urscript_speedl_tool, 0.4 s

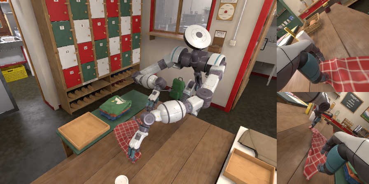R 123 806 1081, -16 97 -20, -59 -26 -76, 38, tips 21 29 153, 30 87 154, 6 87 155. L -9 866 674, -1 100 -3, 49 3 87, 46, tips 21 -25 153, 30 -91 155, 6 -91 154. Base. Camera 902, 1 51 86, 100 -2 0

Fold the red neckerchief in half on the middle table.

speedl(in_tool([0.000, 0.000, 0.000, 0.00, 0.00, 0.00]), a=5) # right
rq_move(174) # right
set_thumb([0.000, 0.000, 0.000]) # right
set_index([0.000, 0.000, 0.000]) # right
set_middle([0.000, 0.000, 0.000]) # right
speedl(in_tool([0.006, 0.002, 0.008, 0.01, 0.01, 0.13]), a=5) # left
rq_move(157) # left
set_thumb([0.000, 0.000, 0.000]) # left
set_index([0.000, 0.000, 0.000]) # left
set_middle([0.000, 0.000, 0.000]) # left
set_base([0.000, 0.000, 0.000])
